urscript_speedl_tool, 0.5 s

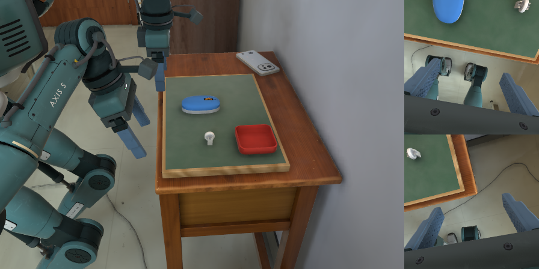R -117 423 529, 35 94 2, 5 0 -100, 88. L -95 407 734, -1 100 0, 4 0 -100, 89. Base. Camera 570, 0 62 78, 100 0 0

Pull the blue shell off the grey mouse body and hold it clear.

speedl(in_tool([0.026, -0.220, 0.081, 0.00, 0.43, -0.01]), a=5) # right
rq_move(93) # right
speedl(in_tool([0.086, -0.061, 0.072, 0.00, -0.13, -0.04]), a=5) # left
rq_move(86) # left
set_base([0.000, 0.000, 0.000])
